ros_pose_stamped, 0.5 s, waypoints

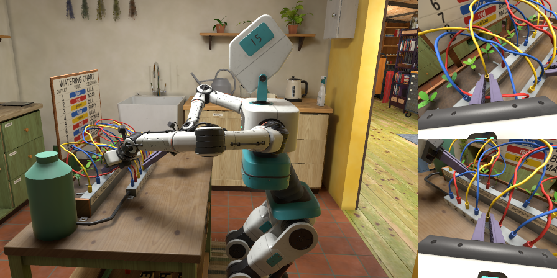R 567 4 62, 74 41 -53, 49 -87 1, 12. L 681 171 96, 61 -52 -60, -65 -76 -1, 12. Base. Camera 242 1375 570, 3 -96 -27, -100 -4 1
right_pose: {position: {x: 0.5665, y: 0.0043, z: 0.0625}, orientation: {x: -0.846, y: -0.222, z: -0.471, w: 0.120}}
right_gripper: {position: 0.0121}
left_pose: {position: {x: 0.6809, y: 0.1705, z: 0.0963}, orientation: {x: 0.839, y: -0.314, z: 0.418, w: 0.152}}
left_gripper: {position: 0.0121}
base: {forward: 0.0000, left: 0.0000, turn_left: 0.000}

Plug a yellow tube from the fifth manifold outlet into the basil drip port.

right_pose: {position: {x: 0.5681, y: 0.0039, z: 0.0471}, orientation: {x: -0.854, y: -0.222, z: -0.456, w: 0.117}}
right_gripper: {position: 0.0002}
left_pose: {position: {x: 0.6809, y: 0.1706, z: 0.0816}, orientation: {x: 0.845, y: -0.317, z: 0.402, w: 0.156}}
left_gripper: {position: 0.0002}
base: {forward: -0.0004, left: -0.0001, turn_left: 0.000}
